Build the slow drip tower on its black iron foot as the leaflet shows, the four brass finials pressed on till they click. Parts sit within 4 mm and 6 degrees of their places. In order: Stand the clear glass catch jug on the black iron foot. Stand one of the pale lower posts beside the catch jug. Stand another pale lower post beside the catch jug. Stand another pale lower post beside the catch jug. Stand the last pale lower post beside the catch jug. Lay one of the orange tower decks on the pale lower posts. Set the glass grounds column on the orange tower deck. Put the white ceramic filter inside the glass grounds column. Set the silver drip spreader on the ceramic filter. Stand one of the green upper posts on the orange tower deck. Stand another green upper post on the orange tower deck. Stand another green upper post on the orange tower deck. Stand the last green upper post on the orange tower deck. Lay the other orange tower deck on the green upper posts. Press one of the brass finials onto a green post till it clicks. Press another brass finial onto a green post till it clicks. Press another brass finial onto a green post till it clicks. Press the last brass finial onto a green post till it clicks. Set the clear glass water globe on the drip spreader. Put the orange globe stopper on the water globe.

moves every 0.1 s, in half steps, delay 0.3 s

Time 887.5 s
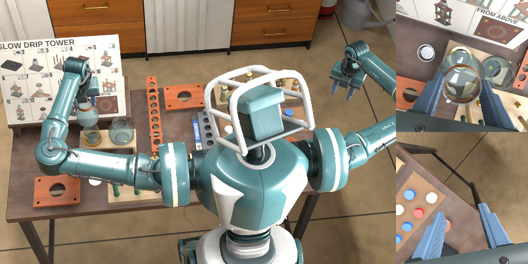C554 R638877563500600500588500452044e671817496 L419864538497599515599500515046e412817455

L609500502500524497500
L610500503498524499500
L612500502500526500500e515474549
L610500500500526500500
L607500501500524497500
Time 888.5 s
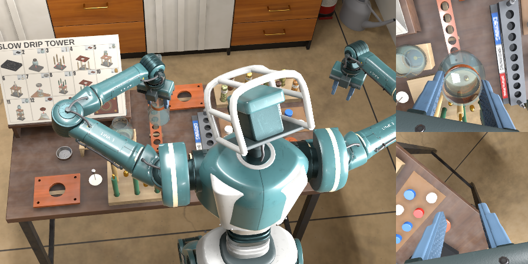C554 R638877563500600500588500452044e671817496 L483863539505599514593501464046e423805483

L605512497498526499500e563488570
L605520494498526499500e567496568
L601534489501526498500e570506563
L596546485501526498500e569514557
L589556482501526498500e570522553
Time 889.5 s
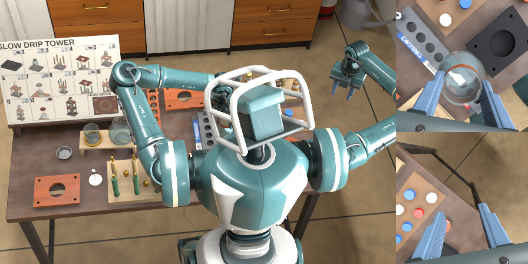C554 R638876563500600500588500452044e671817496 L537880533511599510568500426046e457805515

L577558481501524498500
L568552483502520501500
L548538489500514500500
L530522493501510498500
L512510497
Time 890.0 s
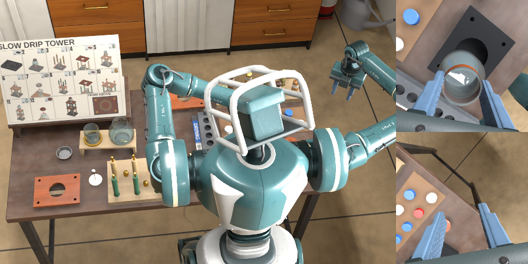C554 R638877563500600500588500452044e671817496 L559897527513599507549500413046e479817523

hold
hold
L500500503499500502500
L502502507
L504506505
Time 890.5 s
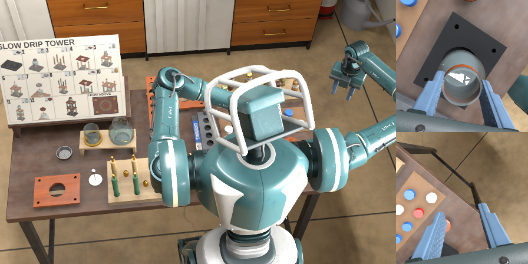C554 R638877563500600500588500452044e671817496 L565902525513599507543500410046e487822524

L502508501
L500508500
L500508500
L500510500
L500512500
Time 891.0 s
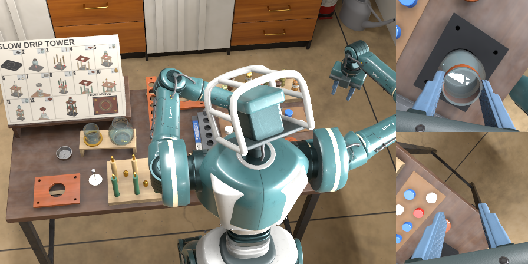C554 R638877563500600500588500452044e671817496 L565904526513599506543500410046e488823524

L500514500
L500516500
L500516500
L500514500
L500508500
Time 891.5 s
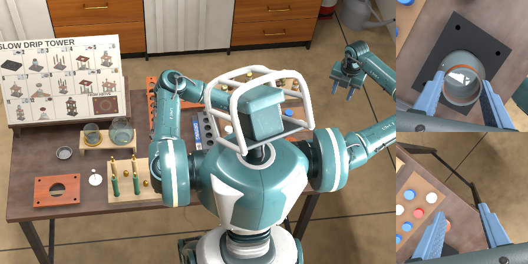C554 R638877563500600500588500452044e671817496 L565907526513599506543500410046e489825524

hold
hold
L500500500500500500517
hold
hold
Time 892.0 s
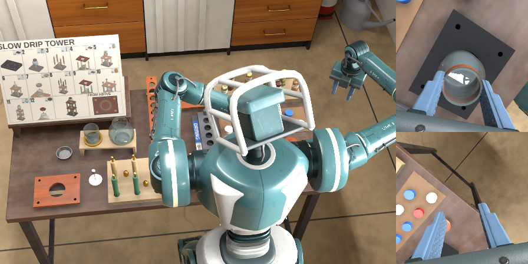C554 R638876563500600500588500452044e671817496 L565909526513599507543501410046e489826524

hold
hold
hold
L500488500
L500470500
L499444502500498500500e496462499
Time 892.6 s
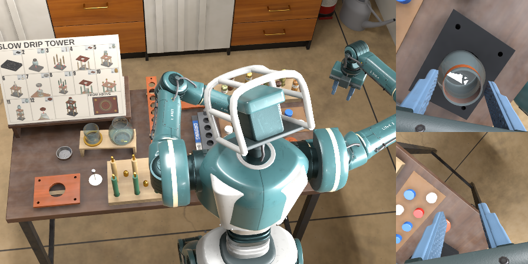C554 R638877563500600500588500452044e671817496 L565909526513599507543501410063e489826524

Re499494502 L499422502500496500483e494448498
L497406500500494500500
L490400500499490502500
L462416501499488502500
L430438500500488500500
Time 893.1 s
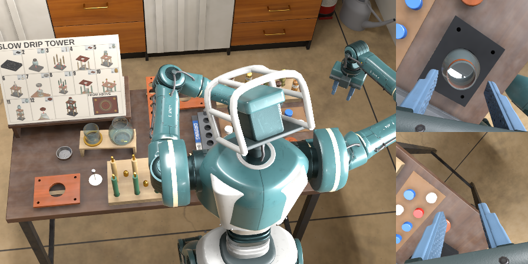C554 R638876563500600500588500452044e671816496 L565892527513599507546501411063e486815524

L407466497500488500500
L397490497500488500500
L393502499499490502500
L393502499499490502500
L393502499500490500500e401498445
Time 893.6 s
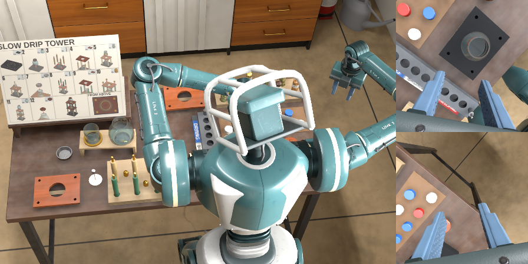C554 R638877563500600500588500452044e671816496 L546877526512599509556501417046e466807519

L391502498500490500500e405498436
L394502495499490502500
L395502493499490502500
L394502488499488502500
L394500480500488500500
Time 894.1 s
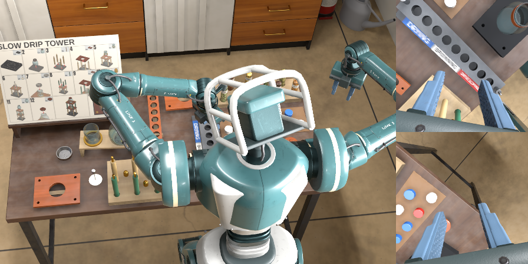C554 R638876563500600500588500452044e671816496 L518878526512599510563500422046e443807507

L396502474502490501500
L399504468500490503500e445518391
L399502464499490502500
L402502461500490500500
L401504458499488502500
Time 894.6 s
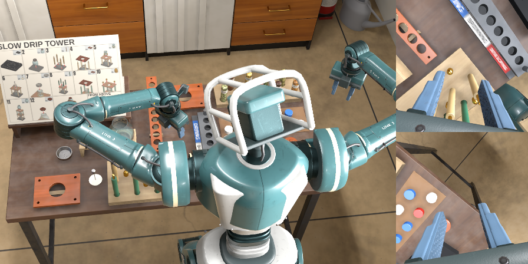C554 R638877563500600500588500452044e671816496 L486878521510599511572500430046e417813475

L401504458499488502500
L400502460499490502500
L400502460499490502500
L408504463499490502500
L418502466500490503500e521534428
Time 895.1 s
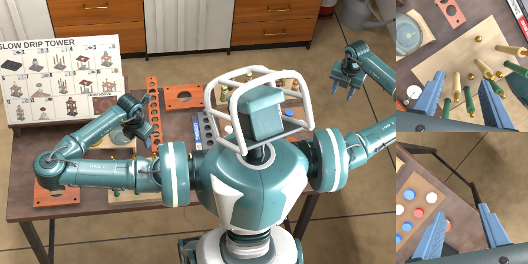C554 R638877563500600500588500452044e671816496 L459879509510599512578500438046e411824440

L440502477
L464502488500496500500
L483500492
hold
L500500500
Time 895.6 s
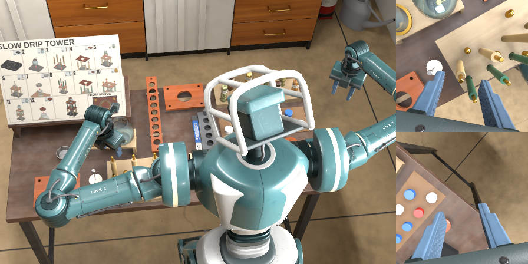C554 R638876563500600500588500452044e671816496 L440880502509599513582500443046e416832422

hold
L502502501
L504512501
L506524499
L506532499
L506538499
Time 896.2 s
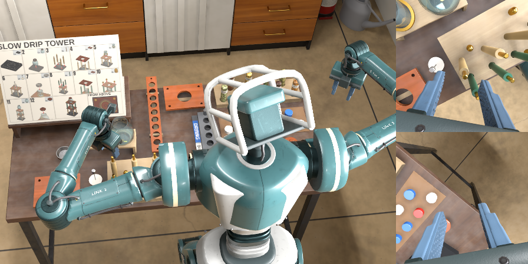C554 R638877563500600500588500452044e671816496 L439880501509599512583500444046e416832422

L503542500
L500542500
L500542500
L500542500
L500536500
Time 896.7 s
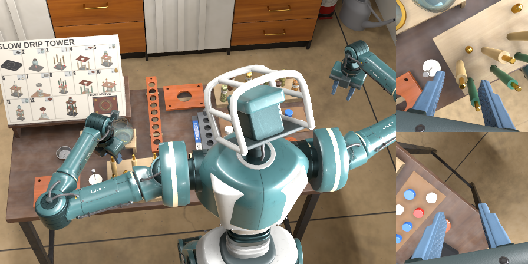C554 R638877563500600500588500452044e671816496 L441889501509599512583500444046e415831422

L500526500
L501514498e500504503
Le501506498
L500500500
hold
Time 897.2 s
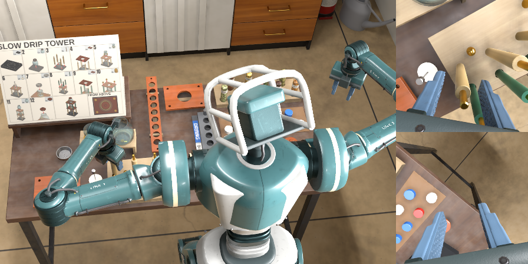C554 R638877563500600500588500452044e671816496 L441900501509599512583500444046e415830424

L500500500500500500460
L500500500500500500460
L500500500500500500460
hold
L500500500500500500460
L500500500500500500464
hold
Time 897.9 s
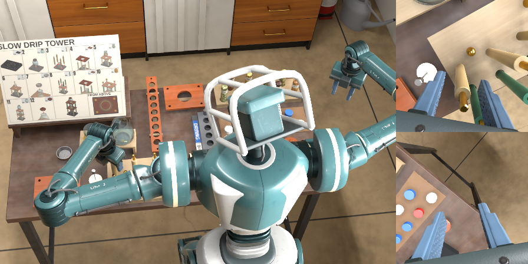C554 R638877563500600500588500452044e671816496 L441900501508599512583500444036e415830424

hold
L500498500
L500488500
L499472502
L499446502
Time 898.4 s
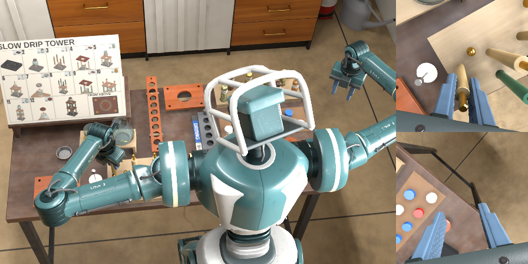C554 R638877563500600500588500452044e671816496 L441900501508599512583500444016e415830424

L500424500
L501410498499498502500e501508498
L500402500499496502500e498508509
L505398504498494499500e493500520
L513400510498494499500
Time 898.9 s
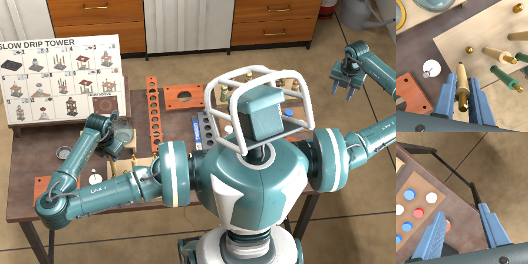C554 R638877563500600500588500452044e671816496 L440883501508599513583500444016e416831422

L530414523500494500500
L554430538500494500500
L571458549
L579482557498496499500
L584494561501494498500
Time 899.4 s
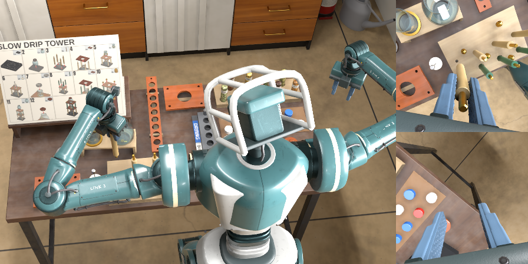C554 R638876563500600500588500452044e671816496 L447858506507599513586500449016e412826434

L587498561501496498500e510446603
L585500559501496498500
L585500559501496498500
L587500561501496498500
L587500561501494498500
